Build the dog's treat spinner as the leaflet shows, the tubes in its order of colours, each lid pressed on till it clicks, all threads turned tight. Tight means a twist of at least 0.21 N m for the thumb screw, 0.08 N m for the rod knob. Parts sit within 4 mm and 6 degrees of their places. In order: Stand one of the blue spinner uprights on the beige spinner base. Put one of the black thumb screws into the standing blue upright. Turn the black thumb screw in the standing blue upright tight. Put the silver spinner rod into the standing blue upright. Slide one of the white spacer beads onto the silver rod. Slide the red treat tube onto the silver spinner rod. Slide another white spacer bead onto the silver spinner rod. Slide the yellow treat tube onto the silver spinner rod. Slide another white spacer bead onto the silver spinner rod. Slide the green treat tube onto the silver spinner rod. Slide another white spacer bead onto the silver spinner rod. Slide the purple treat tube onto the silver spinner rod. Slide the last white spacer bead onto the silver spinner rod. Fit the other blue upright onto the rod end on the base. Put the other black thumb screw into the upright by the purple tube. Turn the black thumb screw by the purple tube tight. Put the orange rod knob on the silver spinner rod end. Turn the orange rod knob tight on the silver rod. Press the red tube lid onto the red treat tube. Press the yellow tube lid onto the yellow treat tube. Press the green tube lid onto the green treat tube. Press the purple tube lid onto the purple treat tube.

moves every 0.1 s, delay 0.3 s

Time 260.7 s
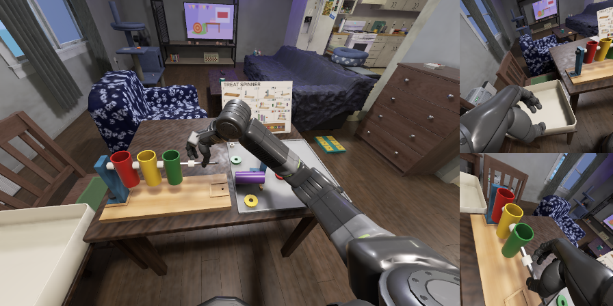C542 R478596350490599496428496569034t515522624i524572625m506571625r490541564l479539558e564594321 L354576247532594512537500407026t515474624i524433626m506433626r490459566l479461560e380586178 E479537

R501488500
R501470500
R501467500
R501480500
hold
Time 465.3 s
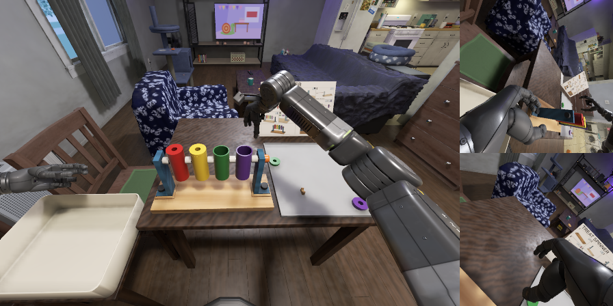C542 R525592388500600500477500597070t515504624i524589626m507589626r490540566l478539560e578566307 L383594336600500501500443418034t515478624i523428626m506428625r490460566l479461559e368578243 E500536

R540544503501508499500e518519487
R541545503501508499500e515519487
R537541503500507500500
R532535502500506500500
R521522501500504500500
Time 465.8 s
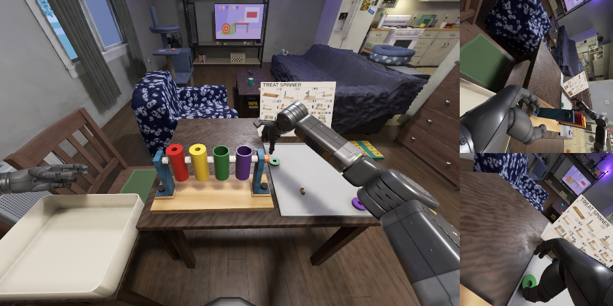C542 R544614391500600500490500600070t515504624i524589626m507589626r490540566l478539560e589576301 L383594336600500501500443418034t515478624i523428626m506428625r490460566l479461559e368578244 E500536

R511511500
R503501500501501500500
hold
hold
hold
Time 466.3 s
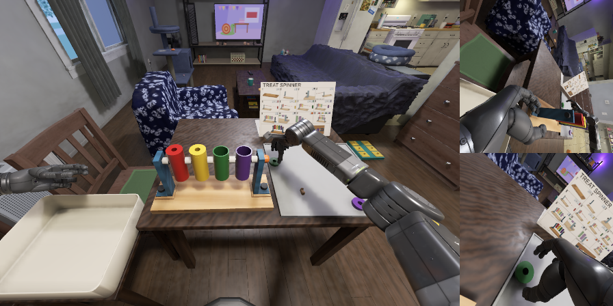C542 R555627392500600500498500600070t515504624i524589626m507589626r490540566l478539560e592582297 L383595336600500501500443418034t515478624i523428626m506428625r490460566l479461559e367578244 E500536

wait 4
R499513499
R499525500499499501500
R499529499
R500518500
R501509499
